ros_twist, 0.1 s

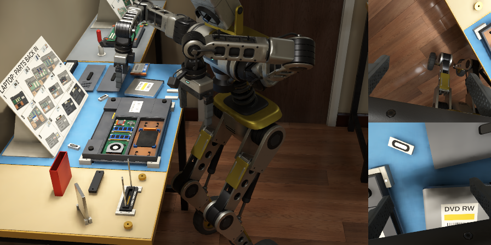R 290 -333 80, 11 -8 -99, -66 -75 -1, 110. L 381 302 270, 0 0 -100, 0 -100 0, 110. Base. Camera 1093 1319 1054, -46 -70 -55, -82 57 -3

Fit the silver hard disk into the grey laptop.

right_twist: {linear: {x: -0.200, y: -0.200, z: 0.002}, angular: {x: 0.12, y: 0.12, z: 0.01}}
right_gripper: {position: 0.110}
left_twist: {linear: {x: 0.000, y: 0.000, z: 0.000}, angular: {x: 0.00, y: 0.00, z: 0.00}}
left_gripper: {position: 0.110}
cmd_vel: {linear: {x: 0.000, y: 0.000}, angular: {z: 0.00}}
